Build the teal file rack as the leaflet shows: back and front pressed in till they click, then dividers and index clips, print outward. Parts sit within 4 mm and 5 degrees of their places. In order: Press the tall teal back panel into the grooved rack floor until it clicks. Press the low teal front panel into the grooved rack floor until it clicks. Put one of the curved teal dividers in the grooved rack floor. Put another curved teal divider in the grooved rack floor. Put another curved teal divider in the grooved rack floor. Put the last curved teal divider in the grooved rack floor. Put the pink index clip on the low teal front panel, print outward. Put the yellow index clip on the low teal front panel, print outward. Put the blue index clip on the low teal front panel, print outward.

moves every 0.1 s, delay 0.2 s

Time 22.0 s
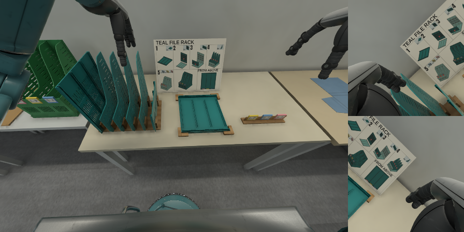C553 R589541324500600500496500600096t515488623i521606624m504606625e625548271 L467541338500600500504500400096t515512623i521394624m504394625e412536296

hold
L500499500
R500501500 L500497500
Re501498495 L500494499e501494498
Re502495492 L500491499e501491497
Re503493490 L500488499e502489496
R500502500e503493489 L500487500e503489497
Re503492488 L500484500e503486496
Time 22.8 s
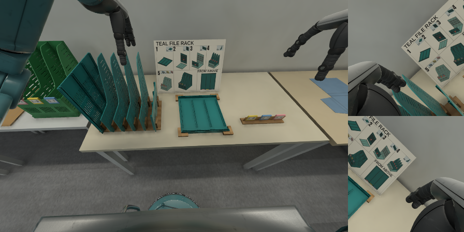C553 R589543325500600500496500600096t515488623i521606624m504606625e625550270 L467540339500600500504500400096t515512623i521394624m504394625e413536296

Re503490487 L500482500e503485495
Re503489486 L500480500e504484495
Re502488486 L500480500e505483495
Re502487485 L500479500e504482495
Re502486485 L500478500e504481495
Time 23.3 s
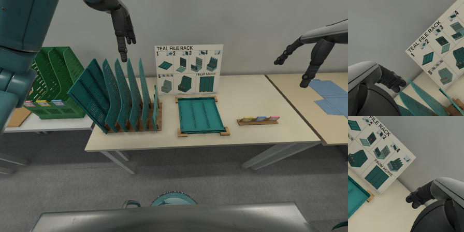C553 R589551328500600500496500600096t515488623i521606624m504606625e627552267 L467540342500600500504500400096t515512623i521394624m504394625e414536297

Re502486485 L501477500e504480495
Re502485486 L500478500e504480495
Re502485487 L500479500e504481495
R500500500e501486488 L500480500e504482496
Re501486488 L500480501e504483496
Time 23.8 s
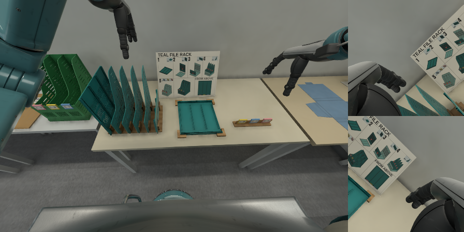C553 R589564333500600500496500600096t515488623i521606624m504606625e627558264 L467540347500600500504500400096t515512623i521394624m504394625e417538299

Re501485489 L500482501e504484496
Re501487490 L500484500e503486497
R500499500e500489492 L500486500e503488497
Re500492494 L500489501e503491498
Re500493496 L500491501e503492499
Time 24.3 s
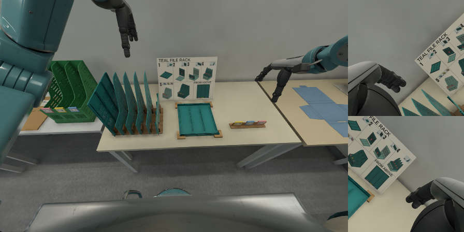C553 R589573336500600500496500600096t515488623i521606624m504606625e628560261 L467541350500600500504500400096t515512623i521394624m504394625e419539300

L500494500
Re500497498 L500496500e501497499
hold
hold
hold
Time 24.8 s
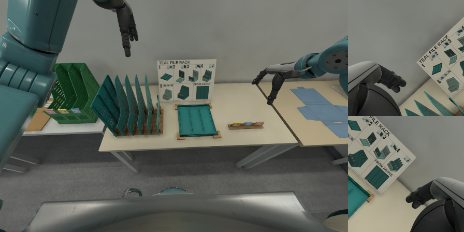C553 R589578338500600500496500600096t515488623i521606624m504606625e628563261 L467541352500600500504500400096t515512623i521394624m504394625e420541301

hold
hold
hold
B504494500
B513484501
B523473502
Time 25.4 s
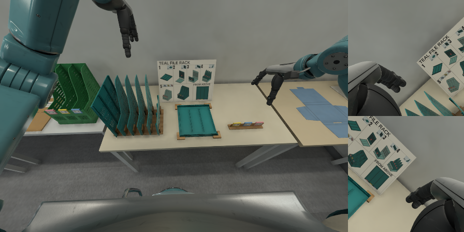C553 R589579338500600500496500600096t515488623i521606624m504606625e628563261 L467542352500600500504500400096t515512623i521394624m504394625e420541301

B530464502
B534457502
B536455502
B534458502
B530464501
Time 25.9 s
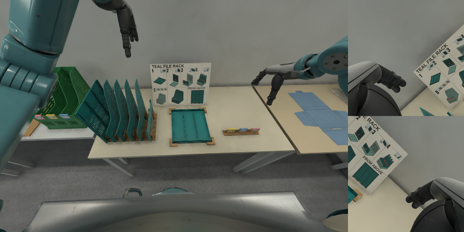C553 R589579338500600500496500600096t515488623i521606624m504606625e630563263 L467542352500600500504500400096t515512623i521394624m504394625e422541303

B522473501
B513484501
hold
hold
hold
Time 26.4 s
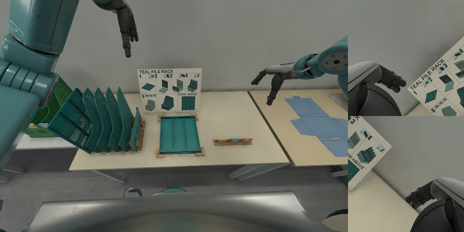C553 R588579338500600500496500600096t515488623i521606624m504606625e627563260 L467542352500600499504499400096t515512623i521394624m504394625e419541301

hold
hold
hold
hold
R498500497500497500500 L494503499500497500500t500499500i500501500m500502500
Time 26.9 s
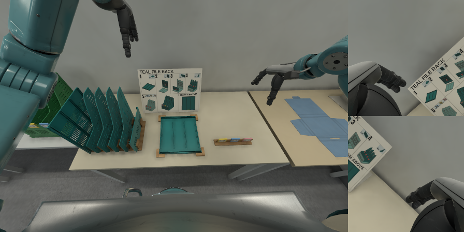C553 R588579338500600500496500600096t515488623i521606624m504606625e628563261 L467542352500600500504500400096t515512623i521394624m504394625e420541301

R498502494501494501500 L488506498500494500500t500493501i500507501m500507500e488500496
R496503489502489501500 L478510496500489500500t500489501i500512501m500512500e477498492
R494504485503485501500 L470513494500485500500t500486501i500514501m500512500e471496489
R492504482503482501500 L464516494500482500500t500487500i500512500m500512500e470497487
R492505482503481502500 L463517494500481500500t500488500i500511500m500512500e469497485
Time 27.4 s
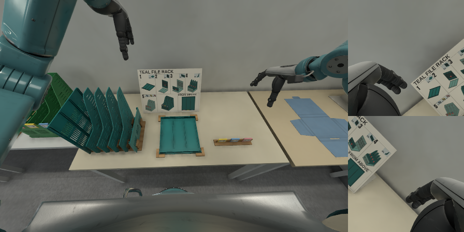C553 R588579336499600501490499600096t515488623i521606624m504606625e629562257 L463544351500600500510500400095t515508624i521399625m504398625e415541300

R492505482503480502500 L462518494500481500500t500487500i500511500m500512500e471496484
R492505481503480502500e502507481 L462518494500481500500t500486500i500512500m500512500e473496483
R493505481503481502500 L462517494500481500500t500488500i500512500m500512500e475496483
R493506481502481502500 L463518493499481500500t500490500i500512500m500512500e478498484
R493505482502481502500 L463517493500481500500t500491500i500511500m500512500e479497483
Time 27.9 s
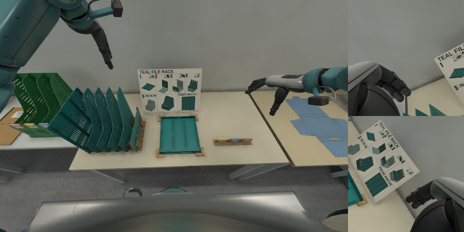C553 R583582327495600507455492589096t515488623i521606624m504606625e633559245 L443553348500600501545500410052t515486624i521420626m504419625e399540292

R492506482502481502500 L462517494500480501500t500492500i500506500m500505500e480498483
R492506481503481501500 L462517494500481501500t500497500i500504500m500505500e484498485
R493505481503481501500 L462518494499481500500t500497500e485500485
R493505483503481502500 L463518493500481500500t500496499i500505499m500503499e486501485
R493505484502482502500 L463517493500481500500t500498500i500501500m500501500e487501486
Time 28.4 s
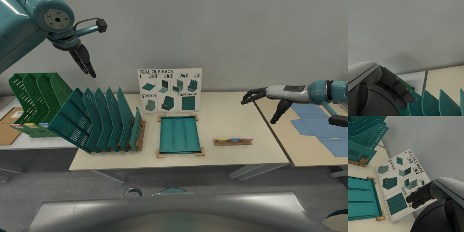C553 R579585317489599509428486568096t515488623i521606624m504606625e631569239 L423562344500600500573501431025t515473625i521434626m504432625e389539283

R495504488501487501500 L462517494500481501500e488502486
R497502492501491500500 L462518494500480501500i500498500e490502488
R498501496 L462518494500480500500e490498487
R499501498 L463518494500481500500e491495488
L463516494500481500500e492495489
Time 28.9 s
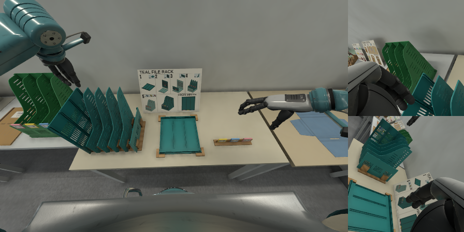C553 R576587310485598510413482546096t515488623i521606624m504606625e629574236 L403572341499600500592501460021t515471624i521436625m504435625e382540276

L463518493500481501500e493500490
L464521494500482501500
L468525495500484501500
L480524497500490500500
L491520498500495500500
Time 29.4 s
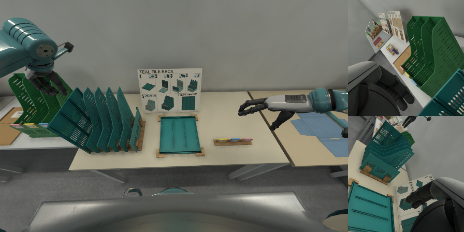C553 R576587309485598510412482545096t515488623i521606624m504606625e629574236 L384581338499600500600501494022t515472625i521435625m504435625e378539270

L498511499
L500504500
hold
L500500500
hold
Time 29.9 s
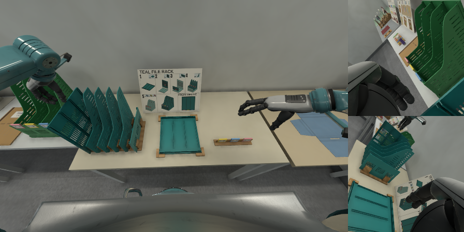C553 R576587309485598510412482545096t515488623i521606624m504606625e629574236 L379589337499600500600501504022t515472625i521435625m504435625e378542270

L500504500
L501511499
L501521498
L501532499
L500540500
L500543500
